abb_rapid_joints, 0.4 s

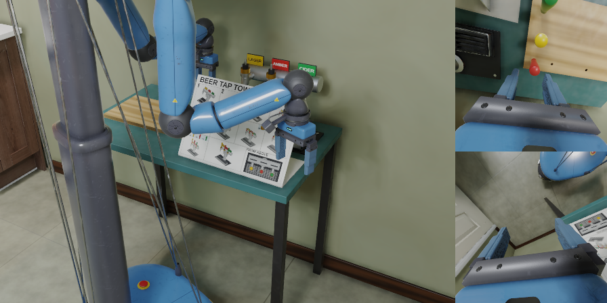R joints 42 -10 125 0 -113 -42, 290 -401 241, 1 -1 -100, 0 100 -1, 94. L joints 13 21 73 0 -95 7, 549 323 166, -1 0 -100, -35 94 0, 50. Torso joints 825. Base. Camera -616 -1202 969, 55 66 -50, 76 -64 -1
T_ROB_R: MoveAbsJ [41.5,-10.4,124.9,0.1,-113.4,-41.5], vmax, fine, tool0;
T_ROB_R: g_MoveTo 94.0;
T_ROB_L: MoveAbsJ [12.9,20.7,73.5,0.1,-94.6,7.4], vmax, fine, tool0;
T_ROB_L: g_MoveTo 49.8;
Set_torso [825.4];
Set_base [0.0,0.0,0.0];

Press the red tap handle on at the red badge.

T_ROB_L: MoveAbsJ [14.4,22.3,65.6,0.0,-87.9,5.9], vmax, fine, tool0;
Set_base [-0.1,-0.2,0.0];
